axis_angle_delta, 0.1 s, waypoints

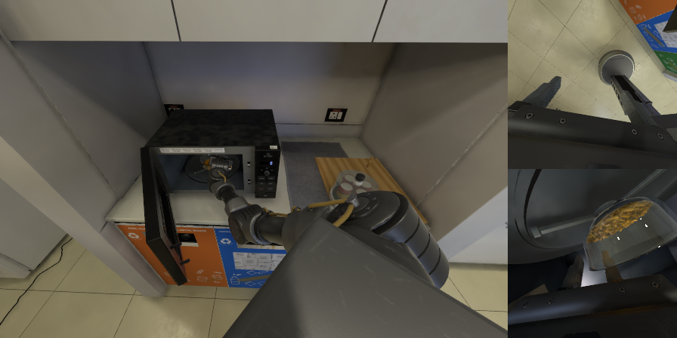R 759 -533 1011, 69 -59 -42, 72 65 26, 34. L 351 330 1320, 0 0 -100, -34 -94 0, 110. Base. Head -48 40. Camera 107 -63 1593, 51 -57 -64, -74 -67 0

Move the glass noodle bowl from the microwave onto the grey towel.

right position: 0.0 0.0 -0.1; rotation: 0.14 0.73 0.67 0.1; gripper: 0.3
left position: -0.1 -0.1 0.0; rotation: 0.09 -0.03 1.00 0.4
base: 0.0 0.0 0.1
head: 0.9 0.4
